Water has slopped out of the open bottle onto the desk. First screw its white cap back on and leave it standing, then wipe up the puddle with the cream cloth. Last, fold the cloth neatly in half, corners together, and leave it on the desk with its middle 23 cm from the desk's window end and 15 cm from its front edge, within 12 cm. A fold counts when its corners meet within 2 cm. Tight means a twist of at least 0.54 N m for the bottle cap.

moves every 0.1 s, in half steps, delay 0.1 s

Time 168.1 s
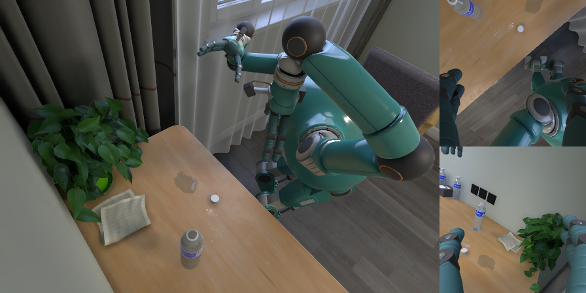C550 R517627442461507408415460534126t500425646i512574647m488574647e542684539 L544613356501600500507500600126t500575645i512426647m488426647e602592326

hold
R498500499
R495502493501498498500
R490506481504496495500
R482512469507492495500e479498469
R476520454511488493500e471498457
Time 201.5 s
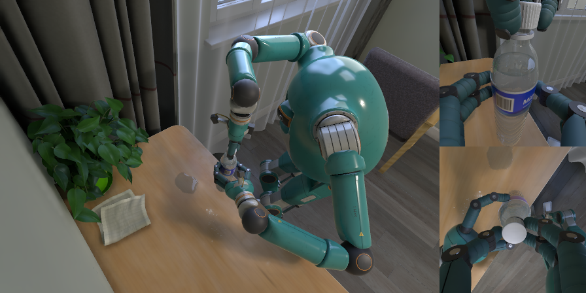C550 R531665382500600500525500597024t500480646i512522648m488519647e536620455 L530687382474524593596500527048t500534645i512469646m488468646e617682308

Rt500516494i500484495m500490497
Rt500515494i500483495
hold
hold
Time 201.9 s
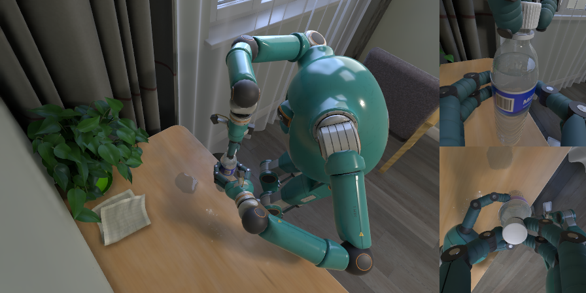C550 R531666382500600500525500597021t500482645i512521647m488517645e536620455 L530687382474524593596500527048t500534645i512469646m488468646e617682308

hold
R498500499500520500500
R498502499500542500500
R498504499500562500500
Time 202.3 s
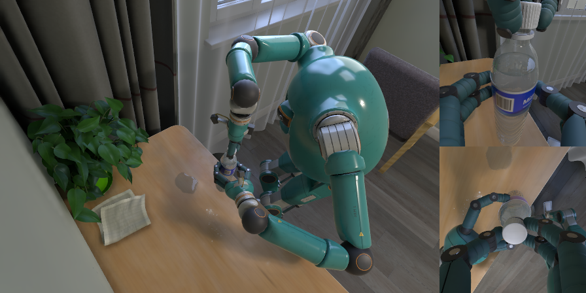C550 R531666381500600500531500595021t500482645i512521647m488517645e536620455 L530687382474524593596500527048t500534645i512469646m488468646e617682308

R496506499500578500500
R496506499500590500500t500516494i500483494m500490497e500494503
R496508499500598500500t500518492i500481493m500488496
R496508502500604500500t500521491i500479492m500486495
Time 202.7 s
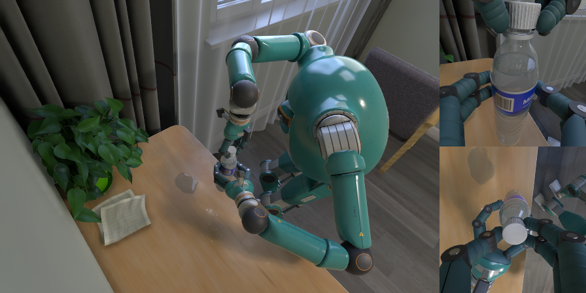C550 R530666381500600500576500565020t500482645i512521647m488517645e536619455 L530687382474524593596500527048t500534645i512469646m488468646e617682308

R495508503501606498500t500522490i500478492
R495508503501604498500e499496504
R496506502500604500500e499492504
R497506503500604500500
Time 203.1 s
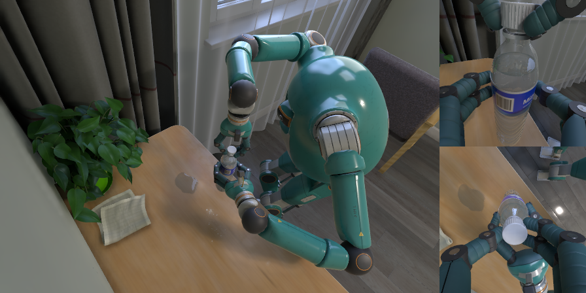C550 R530666382500600500600500495020t500482644i512521646m488516645e536618456 L530687382474524594596500527048t500534645i512469646m488468646e617682308

R499508504501604498500
R498508506501604498500e498496506
R499506504501604498500e499490507
R502506504501604498500
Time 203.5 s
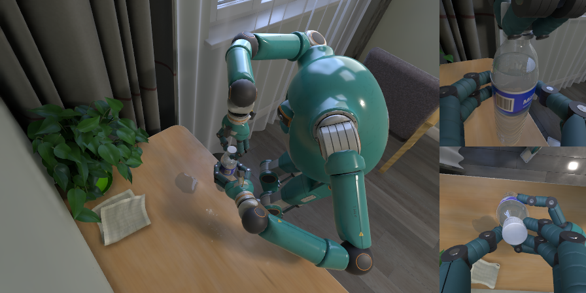C550 R529666382500600500568500427020t500482644i512521646m488516645e536617457 L530687382474524594596500527048t500534645i512469646m488468646e617682308

R502506504500604500500
R502506504500604500500
R503506503501604498500e500492506
R504506501501604498500
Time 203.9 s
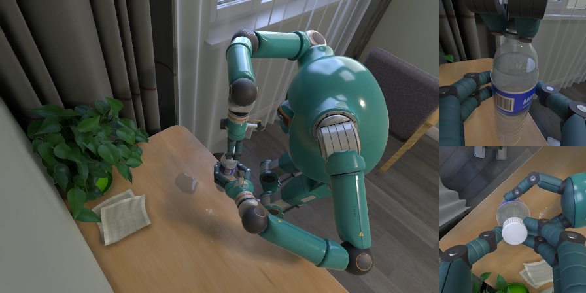C550 R530666383500600500498500400020t500482644i512521646m488516645e535616458 L530687382474524593596500527048t500534645i512469646m488468646e617682308

R504506501501604498500
R504506501501604498500e502490504
R504506498500604500500
R504506498500604500500
